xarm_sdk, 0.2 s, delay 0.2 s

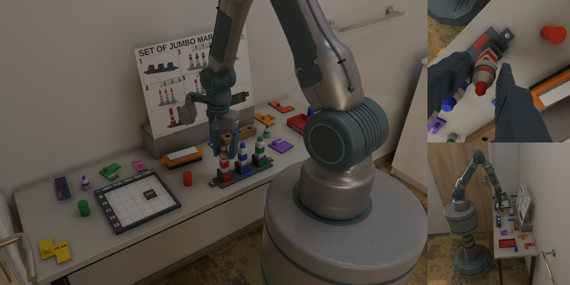R 432 -37 109, 1 0 -100, 94 34 1, 36. Base. Camera -233 610 784, 60 -56 -57, -70 -72 -2
arm.set_servo_cartesian([432.2, -36.5, 108.8, 179.7, 0.2, 110.1])
arm.set_gripper_position(340)
base.move(0.0, 0.0, 0.0)

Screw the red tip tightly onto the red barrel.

arm.set_servo_cartesian([420.9, -25.4, 109.4, 179.9, 0.1, 163.0])
base.move(0.0, -0.1, 0.0)
